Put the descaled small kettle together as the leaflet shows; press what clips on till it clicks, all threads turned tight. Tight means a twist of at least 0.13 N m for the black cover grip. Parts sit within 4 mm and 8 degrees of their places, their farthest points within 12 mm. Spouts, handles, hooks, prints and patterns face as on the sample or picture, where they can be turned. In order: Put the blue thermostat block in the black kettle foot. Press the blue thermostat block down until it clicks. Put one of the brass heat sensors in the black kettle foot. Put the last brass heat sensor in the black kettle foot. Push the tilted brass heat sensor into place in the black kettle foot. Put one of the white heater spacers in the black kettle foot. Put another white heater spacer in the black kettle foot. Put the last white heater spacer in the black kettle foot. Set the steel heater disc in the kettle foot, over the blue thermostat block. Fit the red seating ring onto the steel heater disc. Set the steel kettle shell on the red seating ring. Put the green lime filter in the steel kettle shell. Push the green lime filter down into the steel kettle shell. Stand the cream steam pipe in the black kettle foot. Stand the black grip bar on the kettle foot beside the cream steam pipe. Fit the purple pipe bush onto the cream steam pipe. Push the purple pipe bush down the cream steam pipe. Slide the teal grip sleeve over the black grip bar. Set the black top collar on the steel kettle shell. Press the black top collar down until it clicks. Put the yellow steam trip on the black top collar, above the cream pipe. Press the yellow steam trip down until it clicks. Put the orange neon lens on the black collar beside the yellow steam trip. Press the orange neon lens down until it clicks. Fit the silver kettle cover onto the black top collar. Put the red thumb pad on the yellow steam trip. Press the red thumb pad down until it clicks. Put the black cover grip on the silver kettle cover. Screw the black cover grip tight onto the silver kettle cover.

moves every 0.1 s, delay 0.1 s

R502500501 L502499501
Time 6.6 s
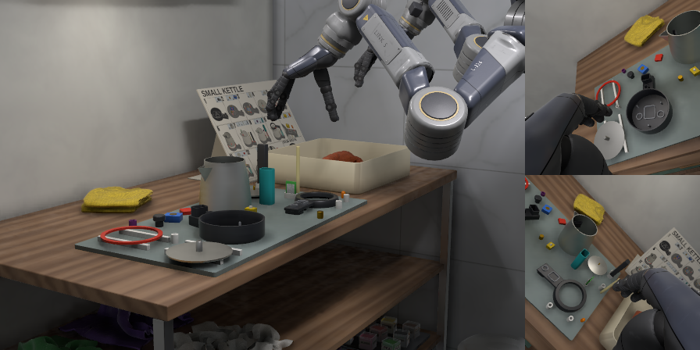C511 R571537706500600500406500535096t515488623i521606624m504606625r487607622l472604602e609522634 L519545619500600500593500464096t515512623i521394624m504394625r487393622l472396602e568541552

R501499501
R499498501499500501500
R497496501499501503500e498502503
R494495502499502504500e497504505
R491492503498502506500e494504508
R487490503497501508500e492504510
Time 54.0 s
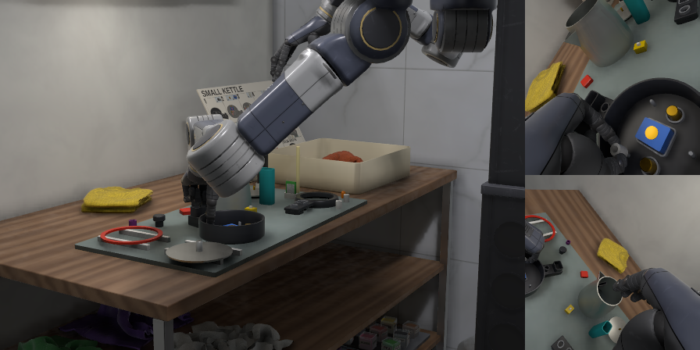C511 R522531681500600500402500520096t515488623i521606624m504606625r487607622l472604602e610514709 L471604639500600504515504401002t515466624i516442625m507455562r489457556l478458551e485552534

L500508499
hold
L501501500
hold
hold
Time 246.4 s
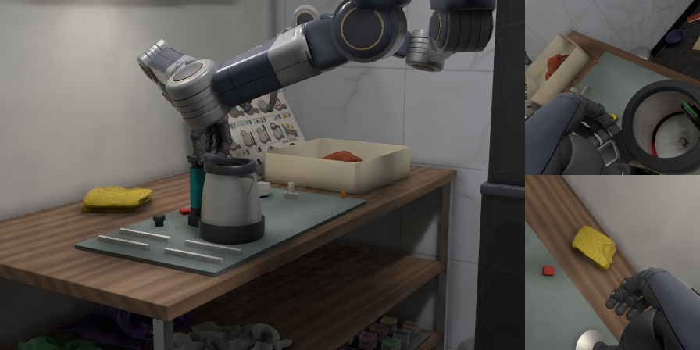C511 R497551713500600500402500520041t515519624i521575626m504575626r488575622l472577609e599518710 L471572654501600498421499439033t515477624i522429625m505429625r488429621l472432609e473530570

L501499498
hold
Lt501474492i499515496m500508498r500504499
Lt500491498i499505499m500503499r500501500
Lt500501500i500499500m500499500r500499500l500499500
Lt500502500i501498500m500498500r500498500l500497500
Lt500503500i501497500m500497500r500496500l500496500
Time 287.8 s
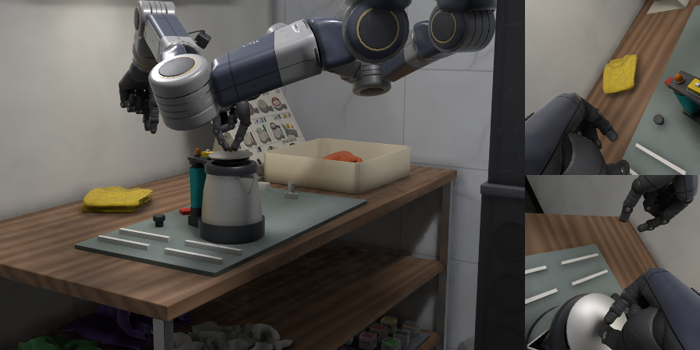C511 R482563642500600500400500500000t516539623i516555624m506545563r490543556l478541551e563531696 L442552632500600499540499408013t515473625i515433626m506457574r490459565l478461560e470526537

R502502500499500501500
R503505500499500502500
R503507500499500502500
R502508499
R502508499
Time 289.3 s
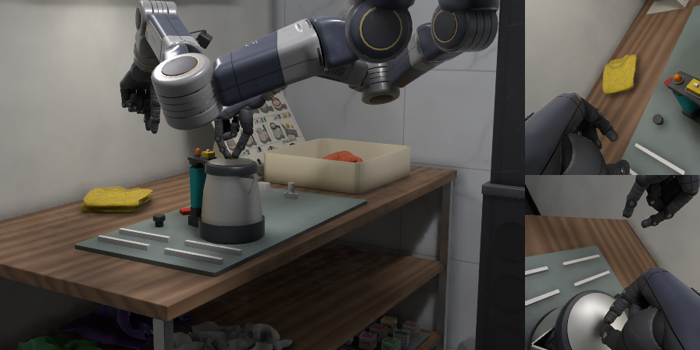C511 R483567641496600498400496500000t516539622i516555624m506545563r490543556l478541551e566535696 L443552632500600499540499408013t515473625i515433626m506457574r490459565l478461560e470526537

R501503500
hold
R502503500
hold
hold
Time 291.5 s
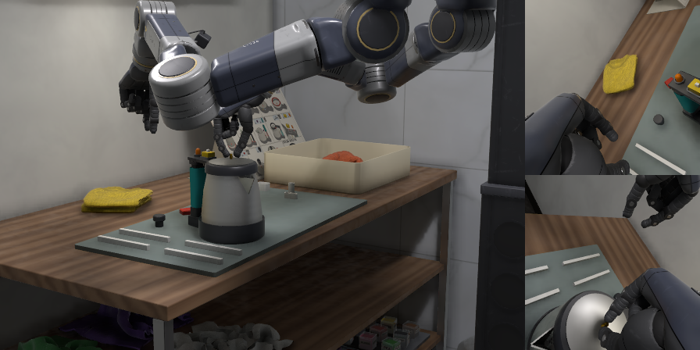C511 R483566642498600498400498501000t516536623i516557624m506545563r490543556l478541551e566534696 L442552632500600499540499408013t515473625i515433626m506457574r490459565l478461560e470526537

R501490499t500498500i499502500m500500502r500499502l500499502
R501494499t499497501i499504501m500499507r500500504l500499503
Rt499496501i499504501m500500505r500498506l501497504
Rm500500503r500499503l501499505
Ri500502500m500499504r500497504
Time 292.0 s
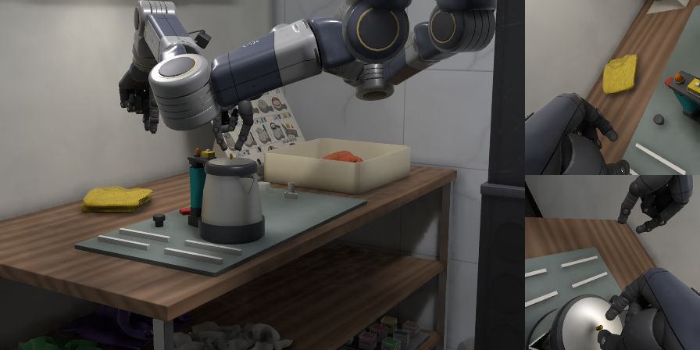C511 R483563641498600498400498500006t515532624i515562625m506544569r490541562l479539556e565533696 L442552632500600499540499408013t515473625i515433626m506457574r490459565l478461560e470526537

Ri500502500m500500502r500500502l500500501
Rt500493502i499509502m500501502r500501501l500500499
Rt500479503i499523502m500501501r500501501l500500499
Rt500466501i499535500m500500502r500500502l500500501
Rt500465497i500533496m500499503
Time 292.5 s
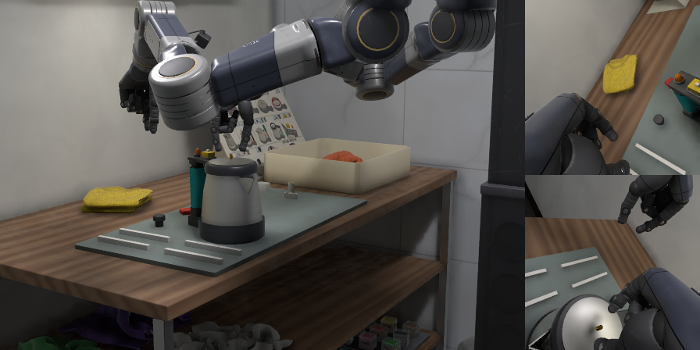C511 R483563641498600498400498500039t515511627i514586628m506544572r490541564l478539557e565533696 L442552632500600499540499408013t515473625i515433626m506457574r490459565l478461560e470526537

Rt500476496l500500502
R502499500r500499501l501500502
hold
hold
R499494503501499500500t500505501i500494501
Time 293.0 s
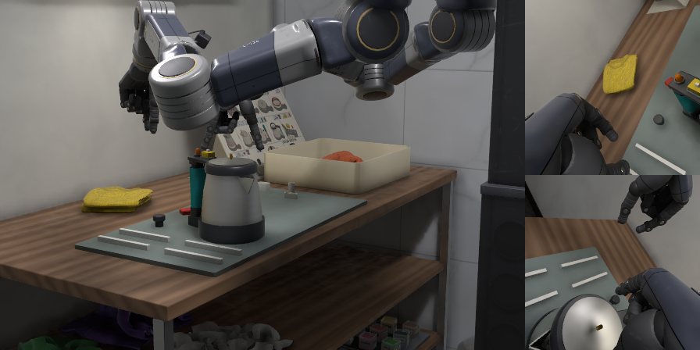C511 R483563641498600498400498500071t515488623i515603624m506543574r490540566l479539560e565533696 L442552632500600499540499408013t515473625i515433626m506457574r490459565l478461560e470526537

R496489509501498500500t500512502i500488501
R488496523503495500500t500515500i500489500
R480507536504491501500t500513496e507495506
R476512543505489501500t500510491i500492488e507495506
R475513545506489501500t501512484i501489482e503496503
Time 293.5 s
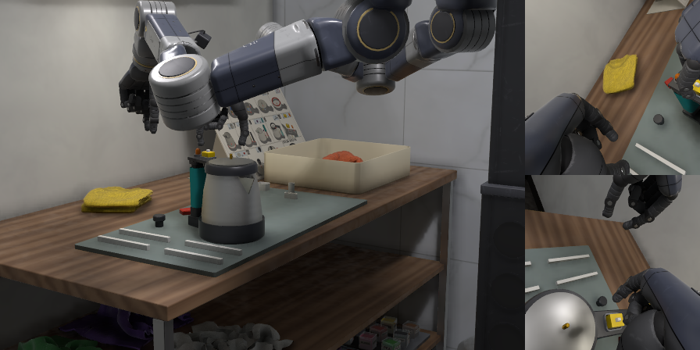C511 R474564656497600504401498488043t515507620i515587623m506543574r490540566l479539560e567530698 L442552632500600499540499408013t515473625i515433626m506457574r490459565l478461560e470526537

R475514545506489501500t501510486i501490484e499497501
R475513544506489501500t500505492i501498493e494497498
R476514544506489501500t499500499i500500501e490499495
R477517543505490501500t500504499i501497499m500500498r500501498l500500499e487500493
R479527538505491501500t500501500i500499499m500501500r500501500l500500499e485504489
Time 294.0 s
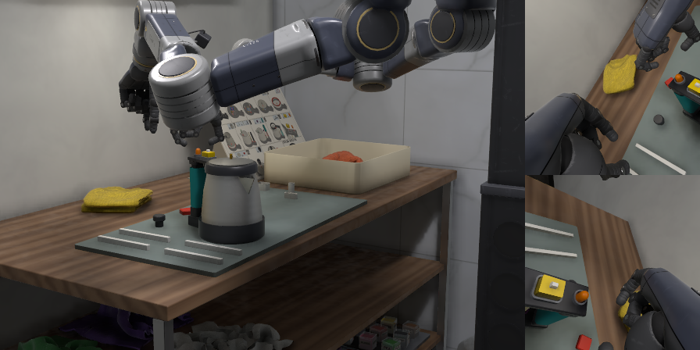C511 R460572681495599513405500468029t516516608i516577609m506543574r490540566l479539559e563528697 L443552632500600499540499408013t515473625i515433626m506457574r490459565l478461560e470526537

R483536531505492501500t500503499i500497498m500500499r500500499e484509486
R490545520503494501500t500499499i499501500m500500501r500500501l500500501e487516484
R495550511502497501500e490519483
R499552504i500501500e491519483
R501550500
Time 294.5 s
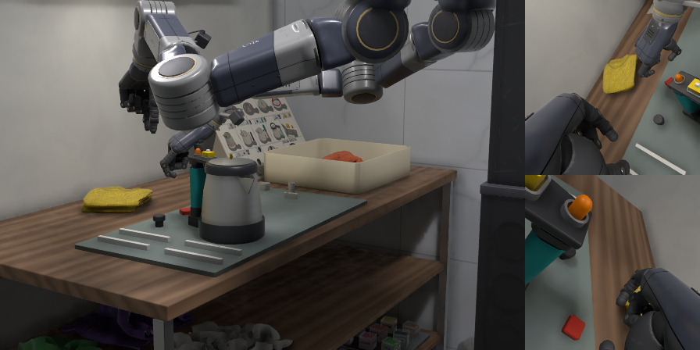C511 R454597692493598517408500460028t516517606i516577608m506543574r490540566l479539560e557536689 L442551632500600499540499408013t515473625i515433626m506457574r490459565l478461560e470526537

R502538499
R502523499
R502510499
hold
hold
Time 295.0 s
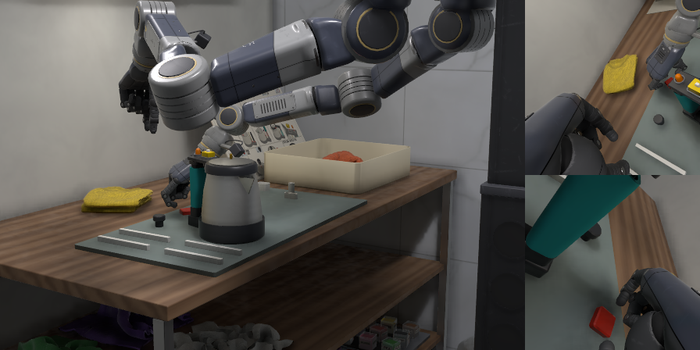C511 R454609692493598518408500460028t516517606i516577607m506543574r490540566l479539560e556541684 L443552632500600499540499408013t515473625i515433626m506457574r490459565l478461560e470526537

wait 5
R502499498
hold
hold
hold
R501503500t500501500i500499500
R501507500t500504499i500497499m500500499r500500499l500500499
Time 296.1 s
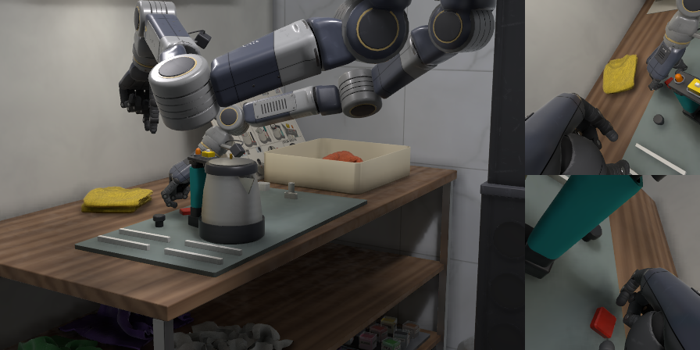C511 R454609691492598518408500460028t516517606i516577607m506543574r490540566l479539560e555541684 L443552632500600499540499408013t515473625i515433626m506457574r490459565l478461560e470526537

R502509499t500502500i500499500m499500500r500499500l501500500
R502508499t500503500i500497500m500500499r500500499l500500499
R501505500t501501501i500498501m500500501r500500501l501500500
Rt500501500i500498500m501500500r500501500
Rt501503499i501497499m500500498r500500498l500500499
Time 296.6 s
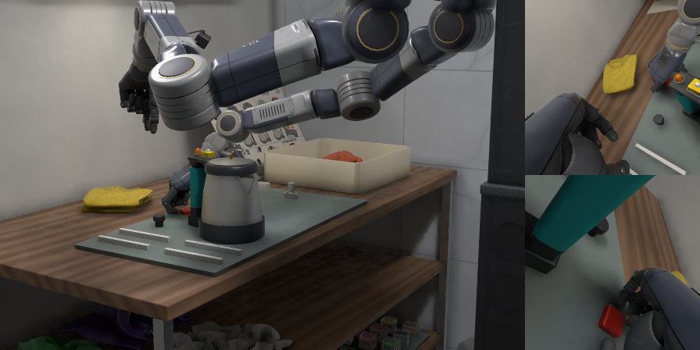C511 R454613691492598518408500460022t516521607i517573607m506543574r490540566l479539559e554542682 L443551632500600499540499408013t515473625i515433626m506457574r490459565l478461560e470526537

Rt501505499i501494499m500500497r500500497l500500497
Rt501504499i501496499m500500497r500500497
Rt500504499i500496500m500500497r500500497l501501497
Rt500504499i500496500m500500497r500500497
Rm500500497r500500497l501501498
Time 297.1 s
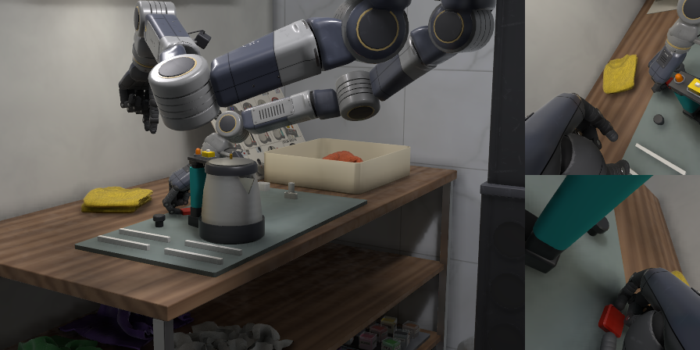C511 R454613691493598518408500460014t517526605i517568606m506544570r490540562l479540556e554542682 L442552632500600499540499408013t515473625i515433626m506457574r490459565l478461560e470526537

R502498499m500500497r500500497l500500498
R502491500t501503500i501496500m500500497l500500498
R502481500m500500497r500501497l500500498
R501466500t501505499i501495499m500500497l500501498
R501454499t500506498i500495498m500501498e504482517
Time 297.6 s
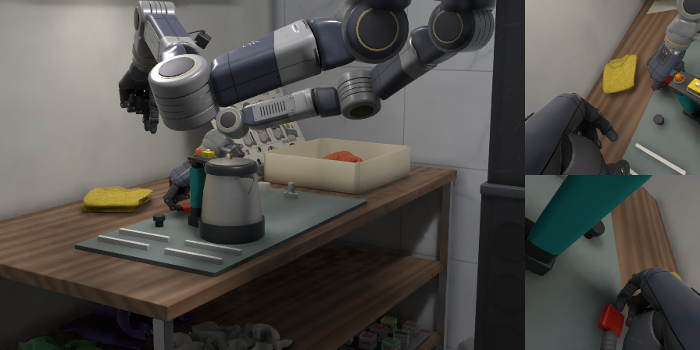C511 R454608691493598518408500460013t517527606i518566607m506544565r491541558l479540552e556540686 L442552632500600499540499408013t515473625i515433626m506457574r490459565l478461560e470526537

R502448499r499501499e503477518
R502447498i501494498m500501499l500501499
R503446495500499500500r499501499
R506448489500497500500t500506498r500502499
R511456478500495500500
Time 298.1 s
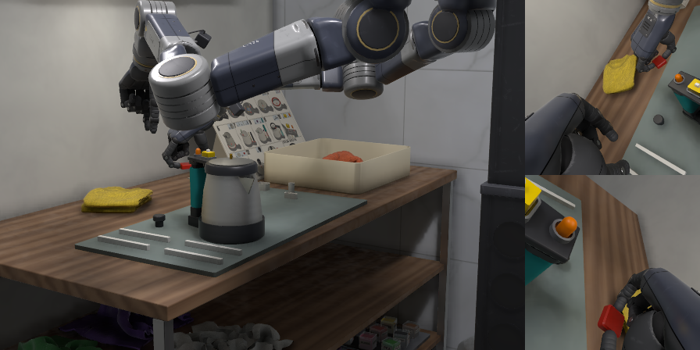C511 R454579690492598518409500459013t517528606i518567607m506545563r490542556l478542551e559529694 L443552632500600499540499408013t515473625i515433626m506457574r490459565l478461560e470526537

R517465467500493499500r500501500e506487509
R520476459500491499500e507492507
R522485455500489500500e506499504
R523491454499489500500e506502503
R521493456499490499500
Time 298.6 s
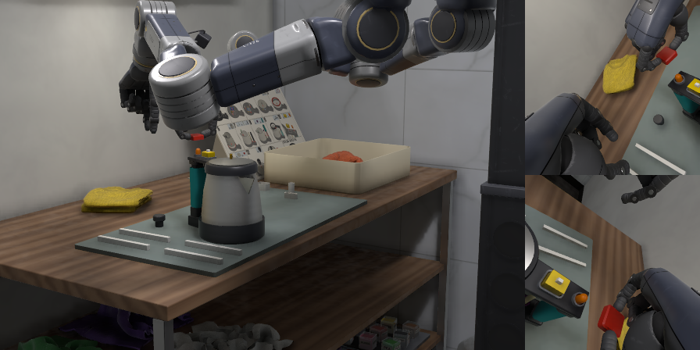C511 R464565670489598517417500445013t517528606i518566607m506545563r490543556l478542551e564526698 L443552632500600499540499408013t515473625i515433626m506457574r490459565l478461560e470526537

R515498469500493499500
R509504482500496500500t501505499
R505504492i500495498
Rt500503499i500496499m500500501l500500501
Rr500499501
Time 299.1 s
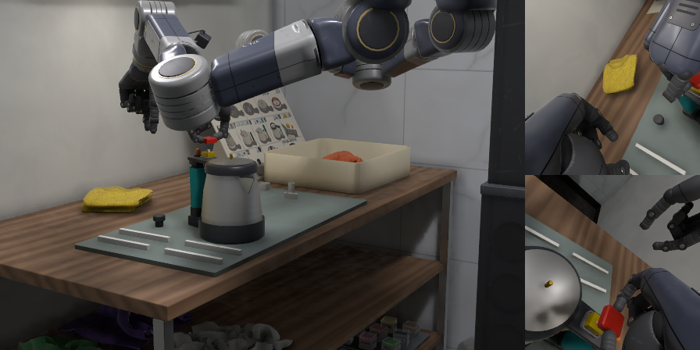C511 R469565658488598516422501437013t518527606i517566607m506545563r490543556l478542551e564527698 L442552632500600499540499408013t515473625i515433626m506457574r490459565l478461560e470526537

hold
Rm500500501l501499501
R501501500499499499500
R500504500498498499500
R500506500
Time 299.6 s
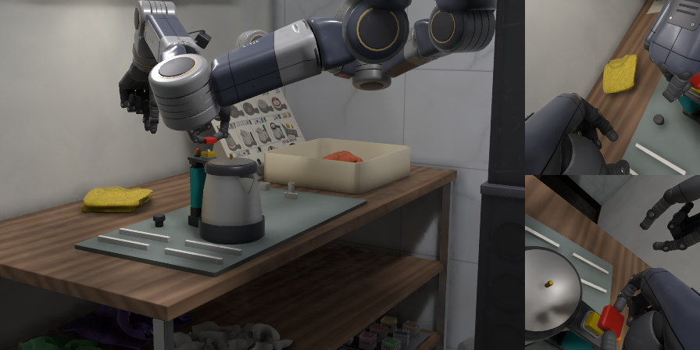C511 R469566658489598515423501437013t517527606i517566608m506545564r490542557l478541552e564528698 L443551632500600499540499408013t515473625i515433626m506457574r490459565l478461560e470526537

R501508500
R502508499
R501506500
R501503500
hold
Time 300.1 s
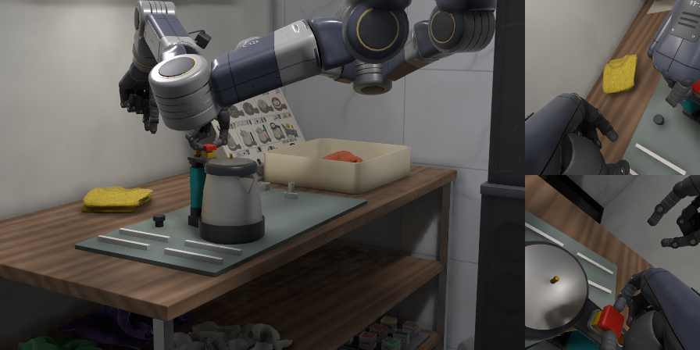C511 R469569658489598514423500436013t517527606i517566608m506545564r490542557l479541552e564530697 L443552632500600499540499408013t515473625i515433626m506457574r490459565l478461560e470526537

hold
hold
Rt500502499i500498499
Rt500501500i500499500
Rt500498500i500502500
Rt500497501i500503500
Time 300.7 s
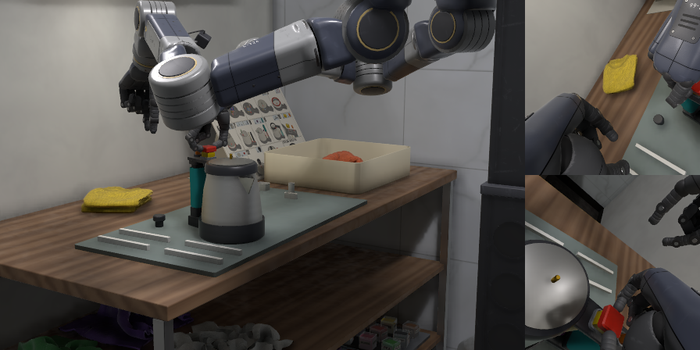C511 R469570658489598514423500436014t517527607i517567608m506545564r490542557l479541552e564530697 L443552632500600499540499408013t515473625i515433626m506457574r490459565l478461560e470526537

Rt499496500i499504500
Rt499496500
Ri500502500m500499505r500500502l500499502
Rm500500506r500498506l501497503
R501496499m500500506l500499505
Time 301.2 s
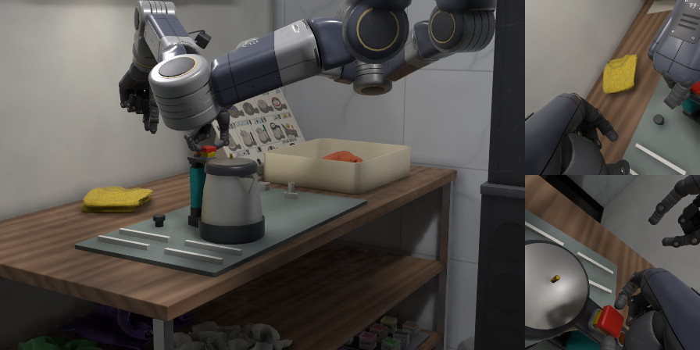C511 R469570658489598514423500436021t516522607i517571608m506544568r490541560l479540554e564530697 L442552632500600499540499408013t515473625i515433626m506457574r490459565l478461560e470526537

R501489499499500499500m500499505r500500504
R498488497497500497500m500499504r500500502l500500503
R493493493493500494500r500500502
R491497491491500492500r500500502l500500502
R492499493492500494500r500500502
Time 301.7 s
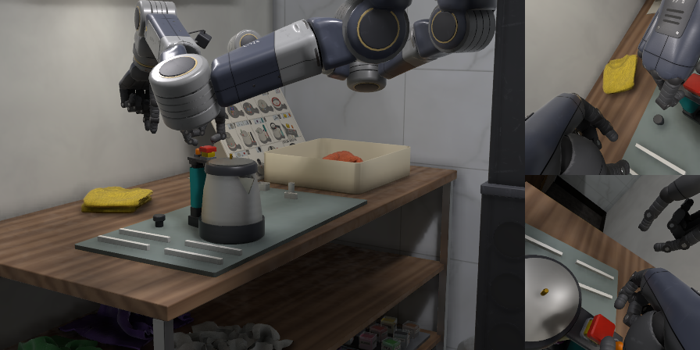C511 R466566655497600505423501436021t516522607i517572608m506543574r490541565l478539559e559528694 L443552632500600499540499408013t515473625i515433626m506457574r490459565l478461560e470526537

R496499495495500497500l501500501
R500499498
hold
hold
hold
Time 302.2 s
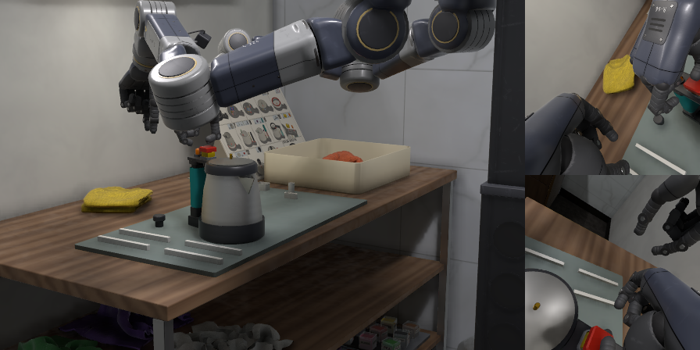C511 R465566654500600500423500436021t516522607i517572608m506543574r490541566l479539560e557528693 L442552632500600499540499408013t515473625i515433626m506457574r490459565l478461560e470526537

hold
hold
R501500500
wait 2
R501503500
R501507500
R502510499e499501499
R502511500
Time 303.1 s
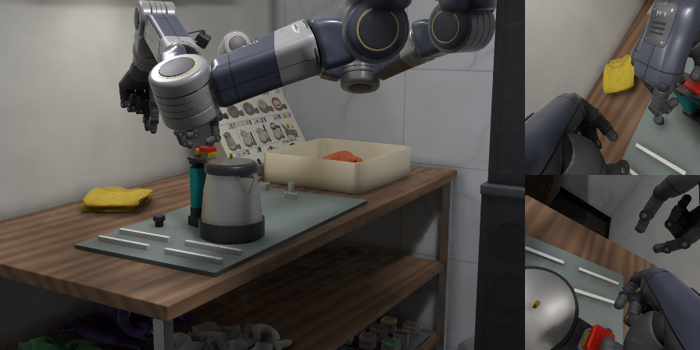C511 R465568654500600500423500436021t516522606i517572608m506543574r490541566l479539560e557528693 L442552632500600499540499408013t515473625i515433626m506457574r490459565l478461560e470526537

R502512500t501500501
R502515499
Rt502498503
R501513499
R500508499t504497504
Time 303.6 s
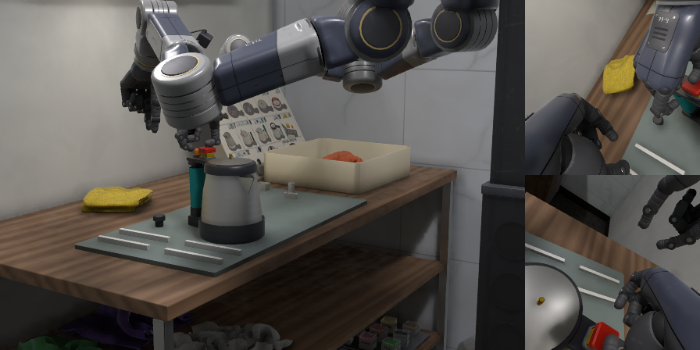C511 R465569654499600501423500436019t515524604i517572608m506543574r490541566l479539560e557528693 L443551632500600499540499408013t515473625i515433626m506457574r490459565l478461560e470526537

R501502499t504496504
R501496498
R502492498499500500500t503497504
R503493498
Rt499501500
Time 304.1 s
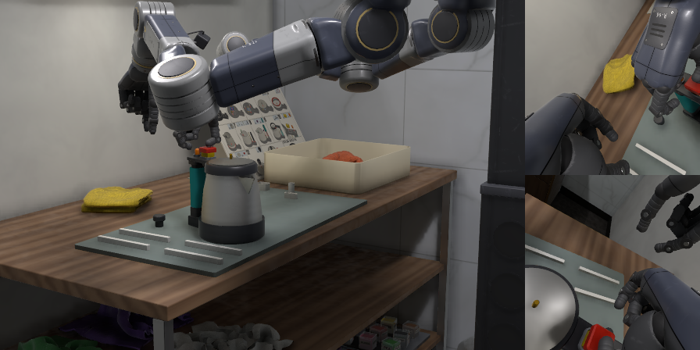C511 R465567654501600501423501436023t519520608i517572608m506543574r490541566l479539560e556527693 L442552632501600499540499408013t515473625i515433626m506457574r490459565l478461560e470526537

R502498500t498502498
hold
hold
hold
Lt500501500i500498500m500499501
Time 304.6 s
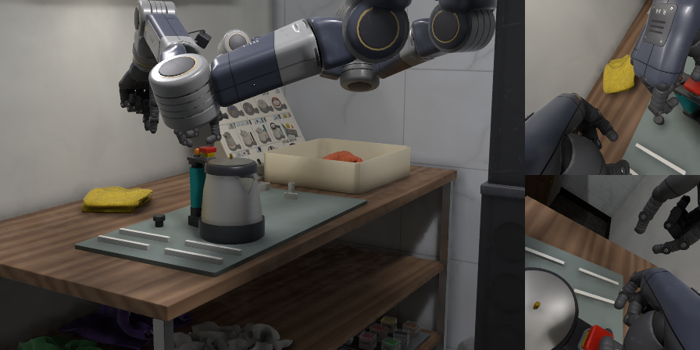C511 R465566654500600500423501436021t517522607i517572608m506543574r490541566l479539560e557527693 L442552632500600499540499408013t515473625i515433626m506457574r490459565l478461560e470526537

Lt500509502i500488502m500499512
Lt500523501i501476501m499485535
Lt500532499i504469499m498463547
Lt500529497i508474497m500443536
Lm501457516
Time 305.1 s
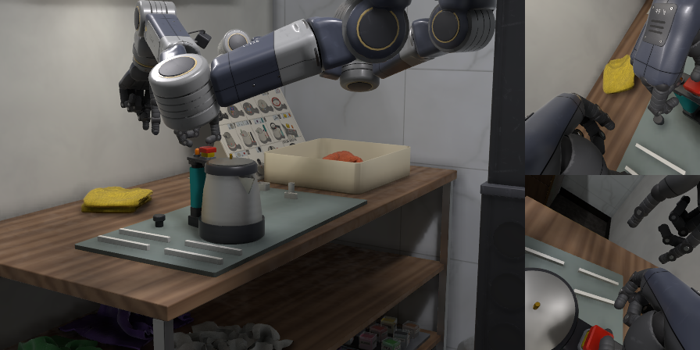C511 R465566654500600500423501436021t517522607i517572608m506543574r490541566l479539560e557527693 L443551632500600499540499408067t515500626i518403627m504433618r490459565l478461560e470526537

Lm502473502
Lm501489499
hold
hold
R502493502500502500500 L501503503500501500500t500496501i500502501m500502500
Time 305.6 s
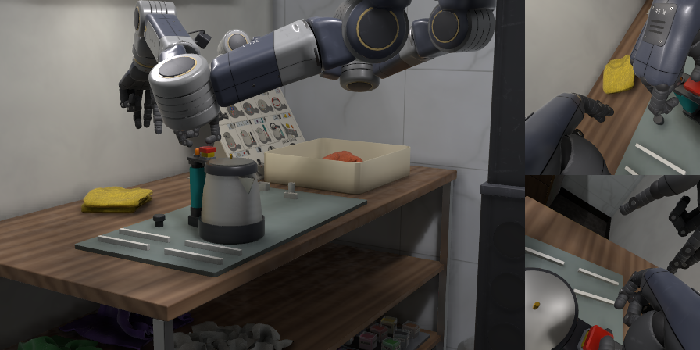C511 R465566654500600500423501436021t517522607i517572608m506543574r490541566l479539560e557527693 L442552632500600499540499408096t515512623i523396625m506394625r490459565l478461560e470526537

R504488506500504500500 L501509507499502500500t500486501i500510500m500510500
R508487515501509500500 L501520516499504500500t500484501i500512500m500512500
R512490522500514500500e516495513 L500529524500506500500t500488500i500511500m500512500
R514491526500517500500e521495515 L501534530501508500500t500488500i500512500m500512500
R515491528500518500500 L501537531501508501500t500487500i500513500m500512500
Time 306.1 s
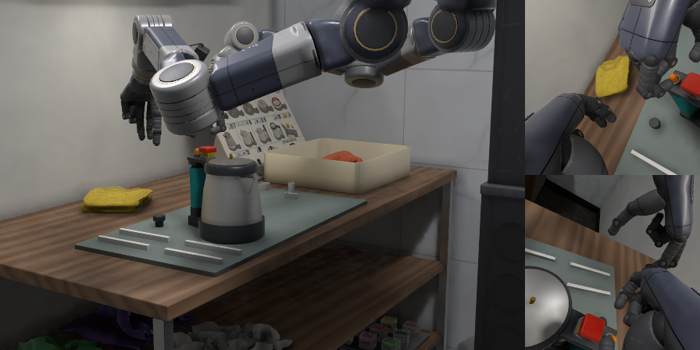C511 R468561661501600501413501450021t517522607i517572608m506543574r490541566l479539560e564525699 L442562640501600498532498405071t515495624i523409625m506408625r490459565l478461560e470531545

R515491527500518500500 L501537531501508501500t500493500i500511500m500512500
R514491526500518500500 L500537530501508501500t500496500i500505500m500505500
R513491526500518500500 L500539527501507500500t500497500i500504500m500505500e506508529
R513491527500518500500 L500541523501506500500m500504500e508508527
R514491527500518500500 L500542517501504501500t500499500m500502500e510511524
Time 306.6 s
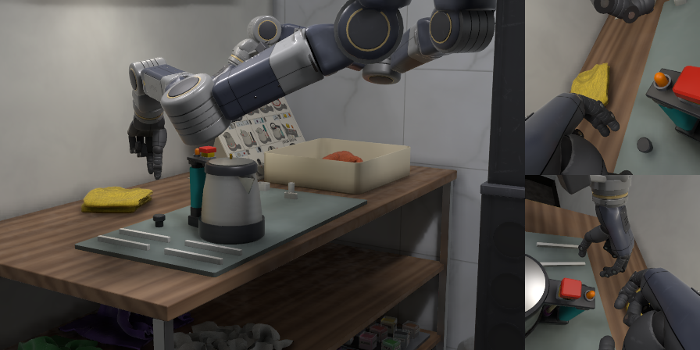C511 R476557676500600500402500482021t517522607i517572608m506543574r490541566l479539560e575524704 L442583656501600499518499402047t515484624i523423625m506421625r490459565l478461560e474536560

R514491526500518500500 L501540511501502501500t501493499i500504499m500504499r500500499l501499498e510512519
R514491525500518500500 L501530504t500499500i501500500m500501500r500500501l501500500
R512491523500516500500 L501519500
R509493517501512500500e508494504 L501508499l500500501
R506496510501508500500e506495503 L501502499500500500500i500499500
